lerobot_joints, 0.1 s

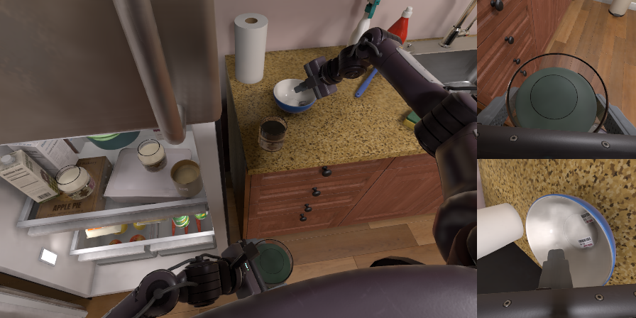R joints 63 49 -54 42 -55 5 145, 704 -446 281, 58 28 -76, -75 -18 -64, 0. L joints 10 26 -67 109 -30 -31 21, 249 -153 170, 6 -76 -65, -100 -8 0, 103. Torso joints 836. Camera 125 -28 818, 56 -20 -81, -34 -94 0
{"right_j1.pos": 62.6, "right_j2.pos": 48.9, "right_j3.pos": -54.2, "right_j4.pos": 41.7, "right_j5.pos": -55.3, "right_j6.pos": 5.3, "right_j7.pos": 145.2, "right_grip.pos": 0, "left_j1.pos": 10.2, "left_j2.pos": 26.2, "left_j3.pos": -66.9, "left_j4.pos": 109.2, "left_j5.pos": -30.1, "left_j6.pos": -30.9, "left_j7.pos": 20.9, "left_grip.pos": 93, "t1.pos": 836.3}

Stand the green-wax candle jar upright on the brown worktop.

{"right_j1.pos": 62.5, "right_j2.pos": 49.0, "right_j3.pos": -54.2, "right_j4.pos": 41.8, "right_j5.pos": -55.3, "right_j6.pos": 5.3, "right_j7.pos": 145.2, "right_grip.pos": 0, "left_j1.pos": 10.2, "left_j2.pos": 26.3, "left_j3.pos": -66.8, "left_j4.pos": 109.4, "left_j5.pos": -30.1, "left_j6.pos": -30.9, "left_j7.pos": 20.9, "left_grip.pos": 84, "t1.pos": 836.5}
